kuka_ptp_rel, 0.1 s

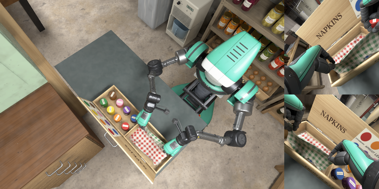R joints 96 26 -50 81 54 -82 33, 700 -83 136, 7 14 -99, 98 19 9, 0, tips 15 43 125, 16 57 125, 7 45 62, -10 43 56, -22 42 51. L joints 104 29 -63 82 55 -82 39, 700 98 134, 9 -2 -100, -99 12 -9, 0, tips 12 -36 124, 18 -48 125, 6 -45 63, -10 -43 56, -22 -42 51. Torso joints 113. Base. Camera 914 44 1264, -29 -24 -93, -73 68 5

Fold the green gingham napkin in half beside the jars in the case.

R: GRIP(0.2)
